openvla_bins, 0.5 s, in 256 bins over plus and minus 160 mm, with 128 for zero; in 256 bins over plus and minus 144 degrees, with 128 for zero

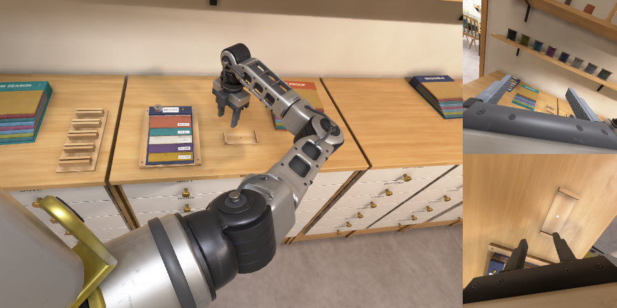R -12 -115 789, -11 61 78, 68 62 -39, 51. L -539 -34 170, -31 -73 61, 95 -27 17, 110. Base. Camera 622, 11 -61 -78

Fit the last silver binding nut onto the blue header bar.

236 156 131 132 105 98 118 128 128 128 128 128 128 255 128 128 128
